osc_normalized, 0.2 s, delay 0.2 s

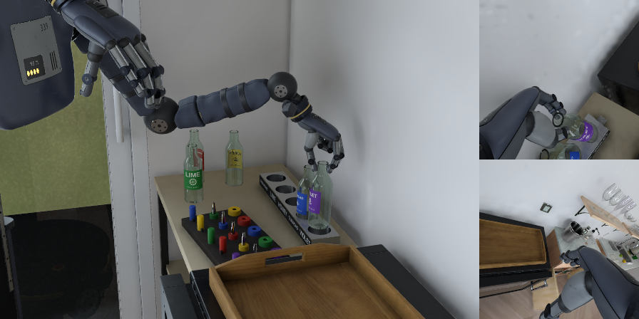R 456 -255 566, 0 0 -100, 100 0 0, 96, tips 15 -12 123, 21 106 124, 4 106 125, -13 107 122, -28 104 102. L 590 437 212, 0 0 -100, -96 -28 0, 20, tips 15 -29 124, 24 -63 125, 6 -64 125, -10 -42 56, -22 -42 51. Base. Camera 939 -1048 819, -33 87 -36, 93 36 0

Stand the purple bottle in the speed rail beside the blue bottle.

[0.000, 0.000, 0.000, 0.000, 0.000, 0.000, -1.00, 0.000, 0.000, 0.000, 0.000, 0.000, 0.000, 0.000, 0.000, 0.000, 0.000, 0.000, 0.000, 0.000, 0.000, 0.000, -0.002, 0.006, -0.031, 0.001, 0.002, -0.041, 0.90, 0.000, 0.000, 0.000, 0.000, 0.000, 0.000, 0.000, 0.000, 0.000, 0.000, 0.000, 0.000, 0.000, 0.000, 0.000, 0.000, 0.000, 0.000]
